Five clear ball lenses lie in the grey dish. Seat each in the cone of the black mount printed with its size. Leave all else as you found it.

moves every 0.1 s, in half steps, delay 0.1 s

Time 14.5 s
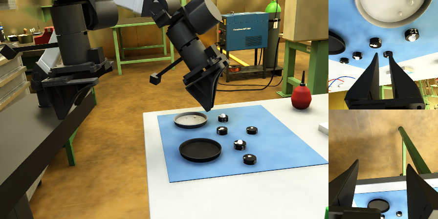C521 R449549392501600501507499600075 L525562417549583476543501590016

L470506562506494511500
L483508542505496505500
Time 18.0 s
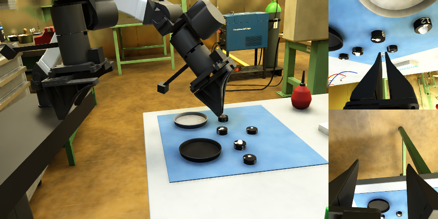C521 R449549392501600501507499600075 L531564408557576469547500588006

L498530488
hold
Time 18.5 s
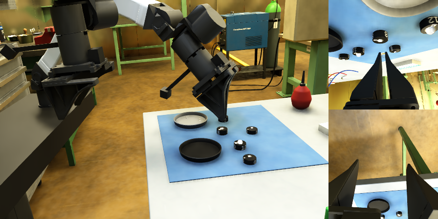C521 R449549392501600501507499600075 L532565406558575468548500588006

L495542493501504506500
L493546495501504508500
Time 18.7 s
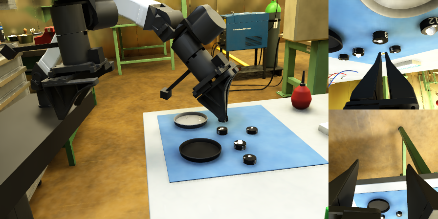C521 R449549392501600501507499600075 L532566406558575468548500588006

L492542497501502508500
hold
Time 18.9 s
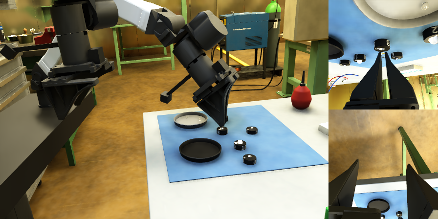C521 R449549392501600501507499600075 L532570407556576468548501588006

L495520495
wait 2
L496520497501502504504
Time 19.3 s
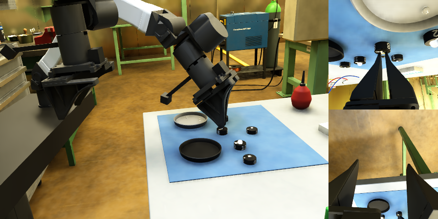C521 R449549392501600501507499600075 L532570406556577468548501588006

hold
hold
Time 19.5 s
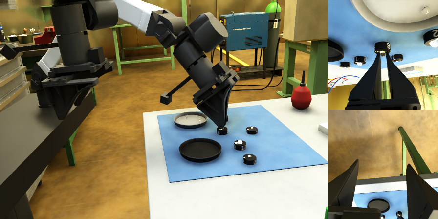C521 R449549392501600501507499600075 L531570406556577468548501588010

L496520497
R495498495 L496498497500502502504
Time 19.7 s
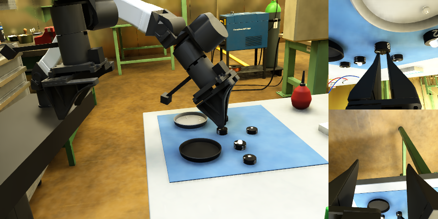C521 R449549392501600501507499600075 L532570406556577468548501588010

R484496485502500498500 L500460500498500500500
R471494475 L492436515501498504500
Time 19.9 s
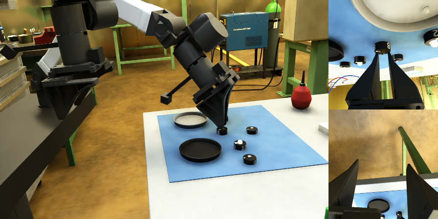C521 R449549392501600501507499600075 L532570406556576468548501588014

R466490472 L478430539504496511500
R471488477 L468438564508492515500
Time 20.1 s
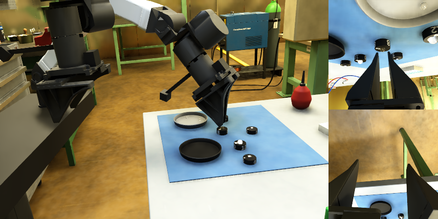C521 R446550390500600500507500600075 L531567408554578470547501588014

R478492483 L464458577510488516500
R487496490503500496500 L467478570510488514500
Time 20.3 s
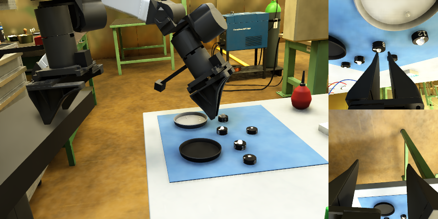C521 R443549387501600500507500600075 L527565414549584474546501589014

L471500556508492511500
L478514539507494509500
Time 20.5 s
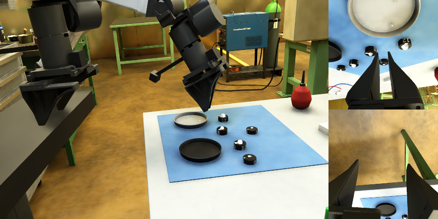C521 R442549386501600500507500600075 L524563420545587479542500591014

L486520524
L494514513
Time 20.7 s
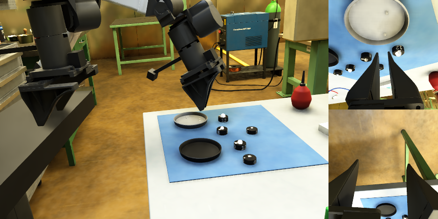C521 R442549386501600500507500600075 L522565424543588481541500591014

hold
hold
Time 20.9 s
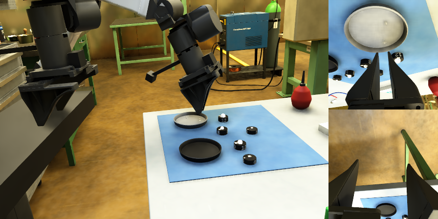C521 R442549386501600500507500600075 L521567425541589482541500591014

hold
L505514507502498498500
L505534507506498501500
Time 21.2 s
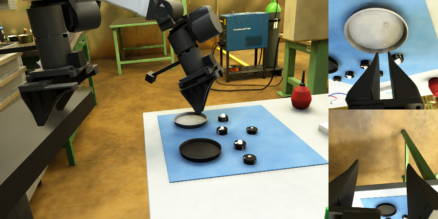C521 R442549386501600500507500600075 L521568425541589482541500591014

L505542507505498505500
L503546509505498507500
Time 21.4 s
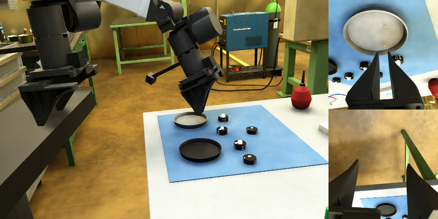C521 R442549386501600500507500600075 L521569425541590483541499591014

L503536505
L506520503
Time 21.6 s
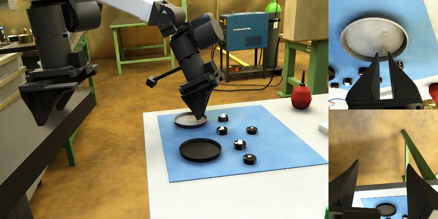C521 R442549386501600500507500600075 L521573425539591484540499592014

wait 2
L506506503502500498497
L508494501501500496496
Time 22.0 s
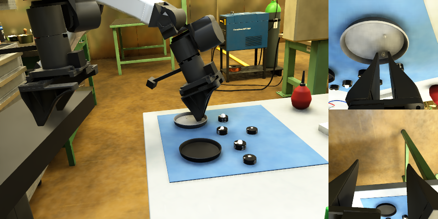C521 R442549386501600500507500600075 L521573425539591484540499592014

L510494503
L508494501501498496497
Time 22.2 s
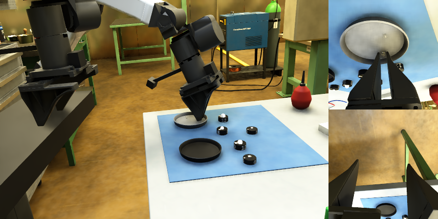C521 R442549386501600500507500600075 L521573425539591484540499592010

hold
L508494503501498496503
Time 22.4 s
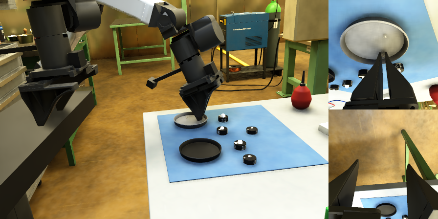C521 R442549386501600500507500600075 L521573425539591484540498591005

hold
hold
L508494501500500498497
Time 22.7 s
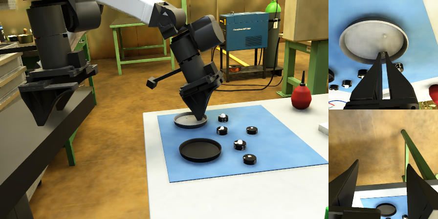C521 R442549386501600500507500600075 L521572425540591484540498592007

L508494501
hold
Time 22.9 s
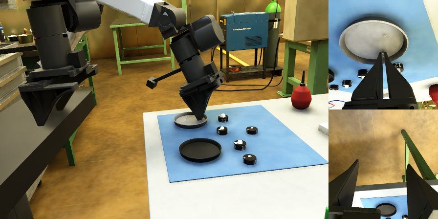C521 R442549386501600500507500600075 L521572425539591484540498592004

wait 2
L506496501500500498509
hold
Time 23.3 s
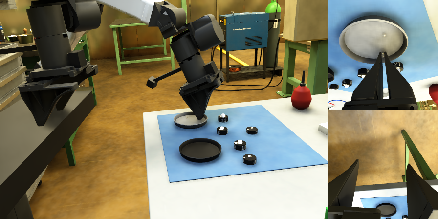C521 R442549386501600500507500600075 L521572425540590484540498592004

hold
L506496501500498498509
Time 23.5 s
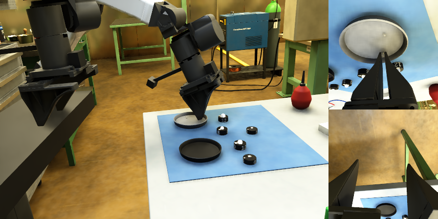C521 R442549386501600500507500600075 L521572425540590484540498592005

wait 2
L507468495499502496500
L509446483497506491500
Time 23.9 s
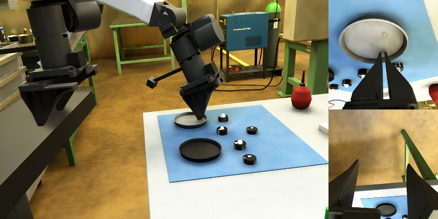C521 R442549386501600500507500600075 L521572425540590484540498592005

L519450454494514487500
L526462421491522480500
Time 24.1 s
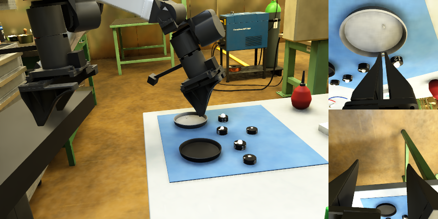C521 R442549386501600500507500600075 L522569423541590483542498591005

L530470397488526476500
L529482393488526476500
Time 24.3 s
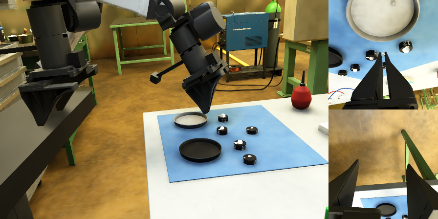C521 R442549386501600500507500600075 L524564415546586477549498587005

L528498399489526478500
L527508401489528478500
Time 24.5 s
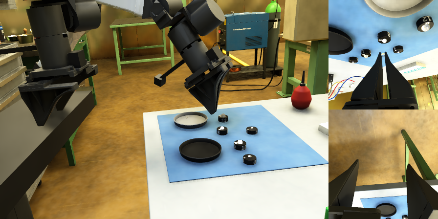C521 R442549386501600500507500600075 L526562408550582471554497584005

L527512405491528478500
L527506401490528476500
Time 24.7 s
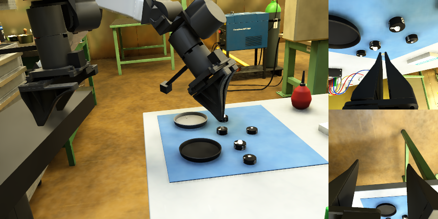C521 R442549386501600500507500600075 L530562397554576462562495578005

L529504401488526476500
L529506403488526476500
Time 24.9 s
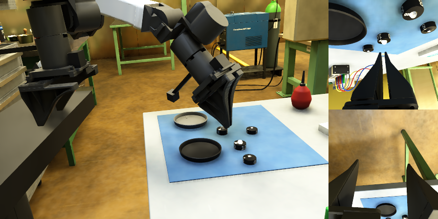C521 R442549386501600500507500600075 L532563388556570456568492573005

L527512419491522478500
L520516434493518483500
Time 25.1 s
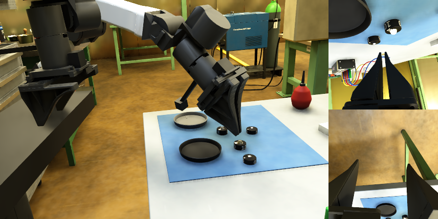C521 R442549386501600500507500600075 L535563380557564449572489568005

L511524455496512489500
L505528470497508495500
